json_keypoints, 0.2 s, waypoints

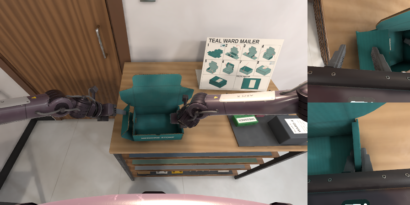R 520 -130 29, 48 2 -88, 4 -100 0, 9. L 512 173 93, 38 -48 -79, -16 -88 45, 55. Base. Head 0 53. Camera 128 2 687, 60 0 -80, 0 -100 0
{"right": {"points": [461.7, -131.9, 133.7, 518.9, -115.3, 28.6, 520.1, -144.4, 28.6]}, "left": {"points": [466.9, 230.4, 187.5, 506.3, 140.1, 109.5, 518.5, 205.4, 75.7]}, "base": [0.0, 0.0, 0.000], "head": [-0.001, 0.919]}

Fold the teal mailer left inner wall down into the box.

{"right": {"points": [459.2, -131.6, 127.1, 520.8, -119.4, 24.4, 521.5, -139.4, 24.4]}, "left": {"points": [460.8, 199.7, 195.5, 507.4, 113.0, 113.8, 520.0, 194.8, 82.2]}, "head": [-0.003, 0.918]}
